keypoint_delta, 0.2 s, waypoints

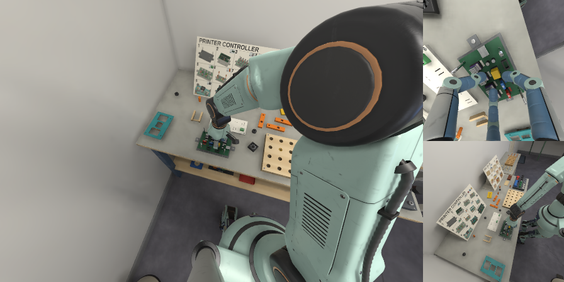R 33 604 310, 1 100 1, -96 2 -26, 33, tips 0 -23 146, 22 14 148, -21 12 147. Base. Camera 669, 0 89 45, 100 0 0

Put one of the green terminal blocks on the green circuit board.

R529473519504500501496500499t500498500i500499499m499501500 B500500500
